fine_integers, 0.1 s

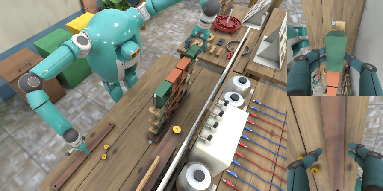R 324 -547 48, -3 -1 -100, -98 -22 3, 66, tips 0 -42 145, 12 41 146, -12 41 146. L 463 206 460, -10 -8 -99, 97 22 -11, 38, tips 0 28 145, 12 -27 146, -12 -27 146. Base. Camera 839 -498 1049, -46 40 -80, 68 73 -3
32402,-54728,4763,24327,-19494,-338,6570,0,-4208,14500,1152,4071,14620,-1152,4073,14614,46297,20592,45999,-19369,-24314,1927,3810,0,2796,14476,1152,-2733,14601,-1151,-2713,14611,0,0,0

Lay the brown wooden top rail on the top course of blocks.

32342,-54809,4563,24312,-19495,-302,6622,0,-4228,14500,1152,4101,14622,-1152,4103,14616,46379,20657,45935,-19370,-24340,1888,2351,0,600,13751,1152,-973,14101,-1152,-951,14111,8,-17,1
